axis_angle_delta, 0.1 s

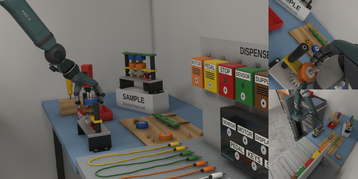R 501 35 951, 0 0 -100, 100 5 0, 53, tips 15 13 124, 21 81 126, 4 81 125. Base. Camera 59 -1483 1320, 38 90 -20, 92 -40 -6

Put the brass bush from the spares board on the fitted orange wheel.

position: 0.0 0.0 3.2; rotation: -0.73 -0.48 -0.49 0.1; gripper: 4.3; thumb: 0.1 0.6 0.0; index: 0.0 -0.5 0.0; middle: 0.1 -0.5 0.0
base: 0.0 0.0 0.0
